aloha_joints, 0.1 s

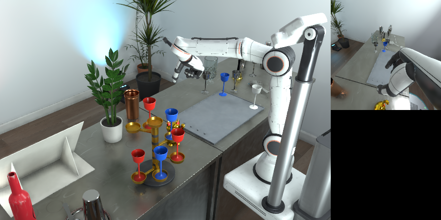R joints -21 4 96 -69 89 99, 637 50 355, 40 5 -92, 6 -100 -3, 48, tips 21 19 177, 21 113 178, 9 62 105, -14 57 94, -31 56 84. Torso joints 585. Base. Camera -532 1072 1115, 67 -52 -53, -61 -79 0
[-0.361, 0.078, 1.673, -1.196, 1.549, 1.732, 0.35, 0.021, 0.019, 0.177, 0.021, 0.113, 0.178, 0.009, 0.062, 0.105, -0.014, 0.057, 0.094, -0.031, 0.056, 0.084, 0.585, 0.000, 0.000, 0.000]

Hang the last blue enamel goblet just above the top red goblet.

[-0.262, 0.098, 1.714, -1.208, 1.452, 1.837, 0.35, 0.021, 0.019, 0.177, 0.021, 0.114, 0.178, 0.009, 0.062, 0.105, -0.014, 0.057, 0.093, -0.030, 0.056, 0.084, 0.585, 0.000, 0.000, 0.000]
